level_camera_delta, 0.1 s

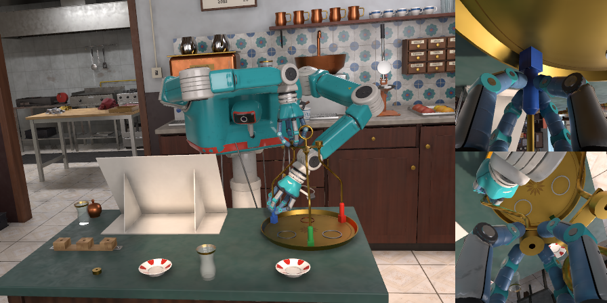R 193 280 1345, 9 99 -7, 12 -8 -99, 22, tips 0 -18 123, 18 0 123, 0 18 123, -18 0 123. L 125 523 1395, -61 79 -8, 65 43 -62, 11, tips 0 13 122, 15 0 122, 0 -12 123, -12 0 123. Base. Camera 575, -1 22 98, 100 7 0

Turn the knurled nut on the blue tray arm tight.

R500500499504552497483t500506496i491500495m500490495r510500495 L501505499500500500489t501483490i468498475m503532474r532498472 B500500500
